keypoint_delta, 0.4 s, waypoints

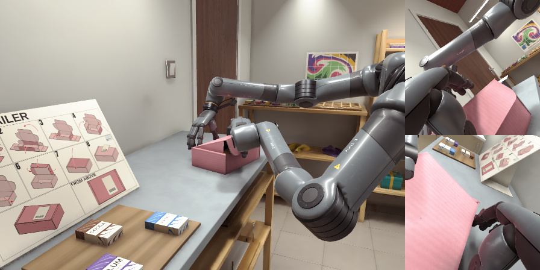R 15 324 1164, 9 99 -13, -68 -3 -73, 96, tips 17 -13 122, 28 100 125, 6 107 125, -18 107 121. L 142 278 1062, 3 70 72, -2 72 -70, 96, tips 17 13 121, 29 -106 124, 6 -107 125, -18 -107 121. Base. Camera 1240, 0 24 97, 100 1 0

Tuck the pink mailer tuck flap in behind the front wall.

R501501499500499502502499500t500500500i500497501m500500500r500499500 L497494502499500501500500501t496496501i501500500m500500500r500501500 B500500500
